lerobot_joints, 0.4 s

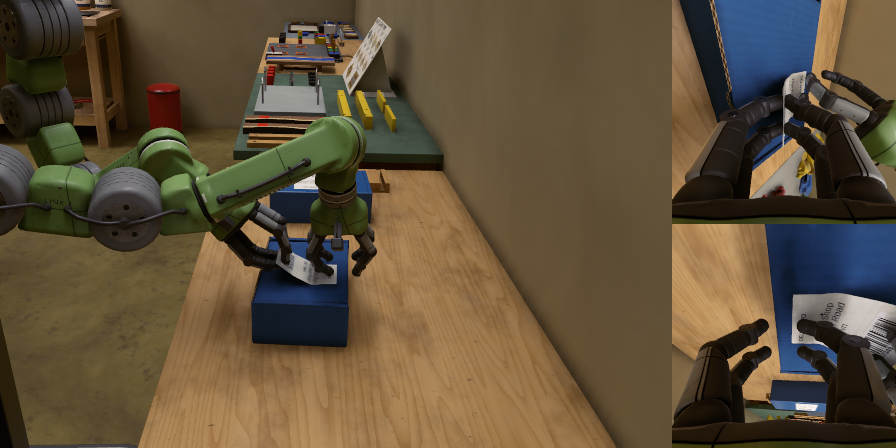R joints -11 19 45 47 152 127 -25, 615 -16 101, 10 31 -94, -99 8 -8, 30, tips 18 -24 147, 18 22 144, -18 24 146, -18 -24 147. L joints -40 -19 40 101 125 97 1, 511 -20 115, 74 -5 -67, 66 -5 75, 0, tips 19 5 146, 18 -5 146, -18 -5 146, -18 6 145. Torso joints 669. Base. Camera 531 -945 603, 7 91 -42, 100 -6 4
{"right_j1.pos": -11.5, "right_j2.pos": 19.3, "right_j3.pos": 45.4, "right_j4.pos": 47.2, "right_j5.pos": 151.8, "right_j6.pos": 127.0, "right_j7.pos": -24.9, "right_grip.pos": 24, "right_thumb_x.pos": 18.5, "right_thumb_y.pos": -24.2, "right_thumb_z.pos": 146.8, "right_index_x.pos": 18.4, "right_index_y.pos": 21.9, "right_index_z.pos": 143.8, "right_middle_x.pos": -18.4, "right_middle_y.pos": 23.8, "right_middle_z.pos": 146.2, "right_ring_x.pos": -18.4, "right_ring_y.pos": -23.9, "right_ring_z.pos": 146.9, "left_j1.pos": -39.9, "left_j2.pos": -19.0, "left_j3.pos": 40.2, "left_j4.pos": 100.6, "left_j5.pos": 124.5, "left_j6.pos": 96.5, "left_j7.pos": 0.7, "left_grip.pos": 0, "left_thumb_x.pos": 18.8, "left_thumb_y.pos": 5.2, "left_thumb_z.pos": 146.0, "left_index_x.pos": 18.4, "left_index_y.pos": -5.3, "left_index_z.pos": 145.8, "left_middle_x.pos": -18.4, "left_middle_y.pos": -4.9, "left_middle_z.pos": 145.6, "left_ring_x.pos": -18.4, "left_ring_y.pos": 5.8, "left_ring_z.pos": 145.5, "t1.pos": 668.8, "forward.pos": 0.0, "left.pos": 0.0, "turn_left.pos": 0.0}

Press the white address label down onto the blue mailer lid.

{"right_j1.pos": -11.3, "right_j2.pos": 19.1, "right_j3.pos": 44.2, "right_j4.pos": 47.6, "right_j5.pos": 153.2, "right_j6.pos": 125.0, "right_j7.pos": -24.2, "right_grip.pos": 28, "right_thumb_x.pos": 18.5, "right_thumb_y.pos": -24.5, "right_thumb_z.pos": 146.9, "right_index_x.pos": 18.4, "right_index_y.pos": 27.0, "right_index_z.pos": 149.1, "right_middle_x.pos": -18.4, "right_middle_y.pos": 24.1, "right_middle_z.pos": 146.3, "right_ring_x.pos": -18.4, "right_ring_y.pos": -23.9, "right_ring_z.pos": 147.0, "left_j1.pos": -39.7, "left_j2.pos": -18.8, "left_j3.pos": 40.2, "left_j4.pos": 100.5, "left_j5.pos": 124.9, "left_j6.pos": 96.5, "left_j7.pos": 0.6, "left_grip.pos": 0, "left_thumb_x.pos": 18.7, "left_thumb_y.pos": -11.8, "left_thumb_z.pos": 137.1, "left_index_x.pos": 18.4, "left_index_y.pos": 18.8, "left_index_z.pos": 131.5, "left_middle_x.pos": -18.4, "left_middle_y.pos": 17.2, "left_middle_z.pos": 132.6, "left_ring_x.pos": -18.4, "left_ring_y.pos": -16.2, "left_ring_z.pos": 132.6, "t1.pos": 668.0, "forward.pos": 0.1, "left.pos": 0.0, "turn_left.pos": 0.0}
